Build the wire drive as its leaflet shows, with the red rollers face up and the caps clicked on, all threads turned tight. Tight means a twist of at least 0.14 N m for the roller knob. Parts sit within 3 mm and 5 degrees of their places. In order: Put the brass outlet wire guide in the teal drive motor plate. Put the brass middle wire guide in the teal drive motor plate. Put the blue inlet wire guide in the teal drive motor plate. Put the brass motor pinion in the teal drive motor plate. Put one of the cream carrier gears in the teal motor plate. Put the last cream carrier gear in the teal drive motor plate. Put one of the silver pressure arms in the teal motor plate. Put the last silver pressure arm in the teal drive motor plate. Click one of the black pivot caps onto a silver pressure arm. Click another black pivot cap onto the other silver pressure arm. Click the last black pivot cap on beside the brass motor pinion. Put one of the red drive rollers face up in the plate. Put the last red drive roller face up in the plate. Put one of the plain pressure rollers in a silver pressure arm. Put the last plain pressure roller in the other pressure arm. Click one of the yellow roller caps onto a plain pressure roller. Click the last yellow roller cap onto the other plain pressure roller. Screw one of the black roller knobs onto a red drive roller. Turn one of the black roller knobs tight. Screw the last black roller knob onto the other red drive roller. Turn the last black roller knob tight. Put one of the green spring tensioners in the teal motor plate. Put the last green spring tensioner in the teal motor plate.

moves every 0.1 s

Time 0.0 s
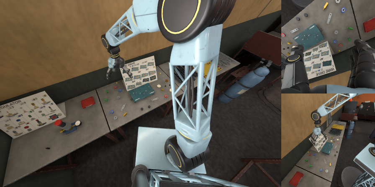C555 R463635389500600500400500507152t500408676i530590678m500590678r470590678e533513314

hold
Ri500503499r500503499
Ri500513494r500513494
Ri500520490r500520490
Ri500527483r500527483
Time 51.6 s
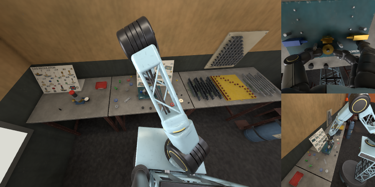C555 R531708392509600501600491500030t500472658i530595676m500525661r470604673e502541335

R505486499500501501500t500490501i500515492m500507499r500509494
R522486497501504501500t500494499i500517490r500517488
R544490495501508501500t500498499i500520487r500513491
R559496494500513501500t500501499i500515489r500513489
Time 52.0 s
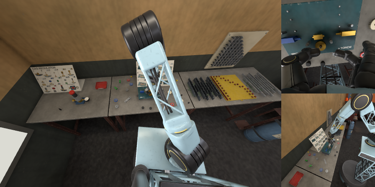C555 R540703391508600502600492494043t500465658i530613666m500531660r470613666e509536335

R565501492500517501500i500511492e537498518
R566505491501520501500r500509492e539501520
R565506491501522502500e541503521
R566506492501523502500i500500499
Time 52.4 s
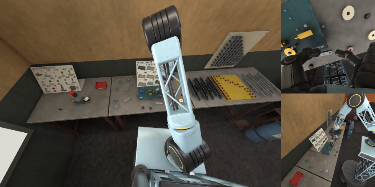C555 R567704388505600501594495467043t500466658i530624657m500532660r470620662e526535343

R566507492501523502500r500503497
R566507492501522502500i500501499r500503497
R566506492500521502500
R563507492500519502500r500503497
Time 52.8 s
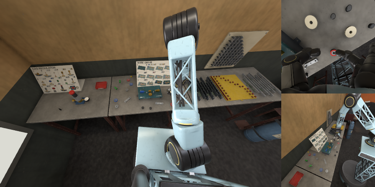C555 R595707384502600500579498438043t500466658i530625656m500532660r470619662e544539351

R558510492500516501500
R549512494500511501500r500506494
R537514495500507501500
R521514498501504500500e518513510
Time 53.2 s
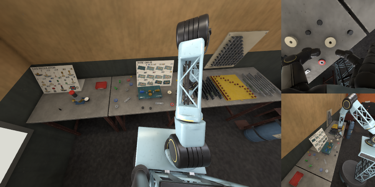C555 R616712382500600500566500425043t500466658i530625657m500532660r470618662e560545357

R508512499e507510507
R500507500e502505503
R499503500e501502501
R500501500e501500500
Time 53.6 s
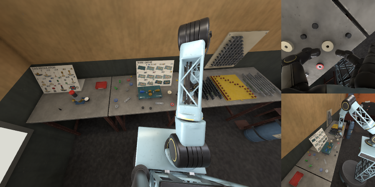C555 R618716382500600500565500424043t500466658i530625657m500532660r470619662e562548359

hold
hold
hold
R500506500
R499513501
